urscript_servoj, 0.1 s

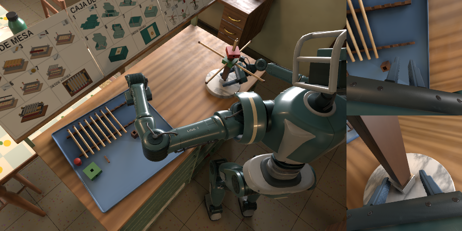R joints 50 13 -67 70 97 -45 -59, 497 119 860, 3 85 -52, 100 -4 0, 67. L joints 88 108 -94 101 -90 79 6, 285 585 951, 10 1 -100, 22 -98 1, 20. Torso joints 411. Base. Camera -382 544 1916, 53 -10 -84, -11 -99 4
servoj([0.8776, 0.2199, -1.1727, 1.2198, 1.6880, -0.7915, -1.0246]) # right
rq_move(101) # right
servoj([1.5417, 1.8861, -1.6439, 1.7705, -1.5768, 1.3752, 0.1033]) # left
rq_move(209) # left
set_torso([0.411])
set_base([0.000, 0.000, 0.0000])

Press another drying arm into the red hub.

servoj([0.8717, 0.2054, -1.2028, 1.1770, 1.6566, -0.7936, -1.0285]) # right
servoj([1.5229, 1.8582, -1.7065, 1.5626, -1.5541, 1.3602, 0.1492]) # left
set_base([0.000, 0.000, 0.0006])
